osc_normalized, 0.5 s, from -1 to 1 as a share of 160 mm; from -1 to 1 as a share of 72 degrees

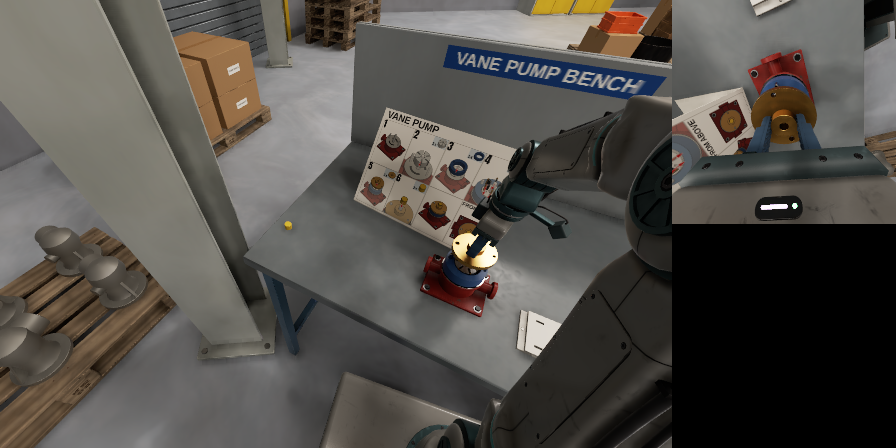R 472 9 1018, 4 8 -100, -91 41 0, 35. Base. Camera -1 176 1516, 64 22 -74, 32 -95 0

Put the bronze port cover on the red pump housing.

[-0.006, 0.005, -0.024, 0.006, 0.003, -0.007, 0.60, 0.000, 0.000, 0.000]
